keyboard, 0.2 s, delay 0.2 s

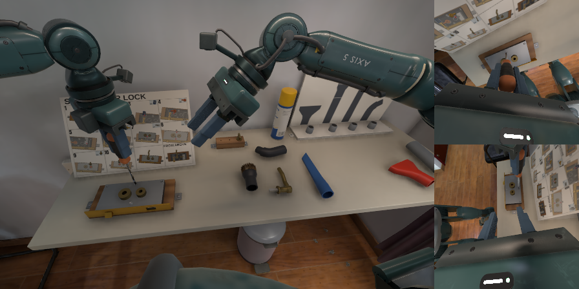R -40 218 287, -67 72 -17, -25 0 97, 43. L -215 278 302, 0 100 0, 87 0 -49, 25. Base. Head -14 41. Camera 441, 0 66 75, 100 0 0

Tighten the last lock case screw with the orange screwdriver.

L> a1 s1 e23 x25
